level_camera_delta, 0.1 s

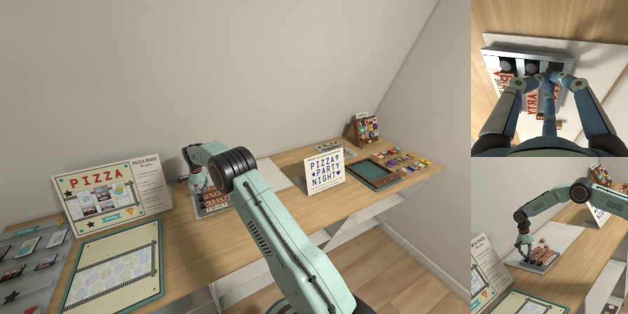R -192 669 560, 0 100 0, 5 0 100, 2, tips 0 -9 147, 8 5 148, -8 5 147. Base. Camera 736, 0 62 79, 100 0 0

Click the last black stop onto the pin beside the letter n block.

R503501491499526500499t500501500i500500500m501500500
